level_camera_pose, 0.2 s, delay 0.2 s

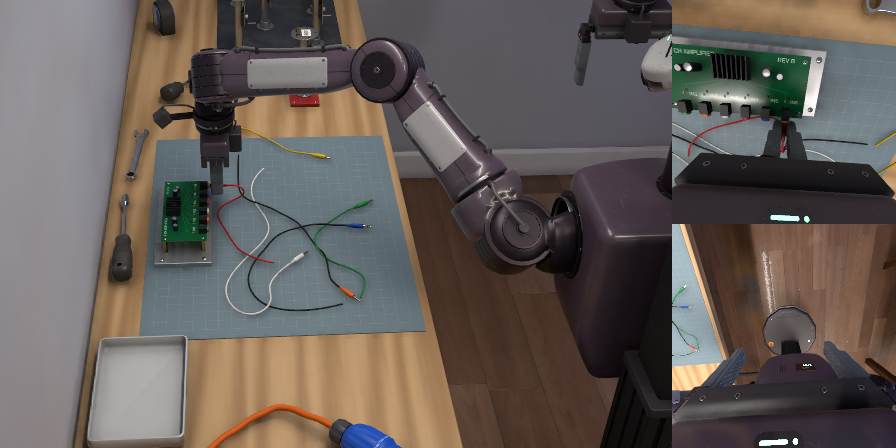R 460 774 1410, 0 100 0, 100 0 9, 110. L -174 1059 1490, 0 100 0, -9 1 100, 7. Camera 1924, 2 61 79, 100 -3 0
R615694602500600500600500509110 L457765623500600500491501600007

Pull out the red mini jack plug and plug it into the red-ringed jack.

L457765623500600499491501600000
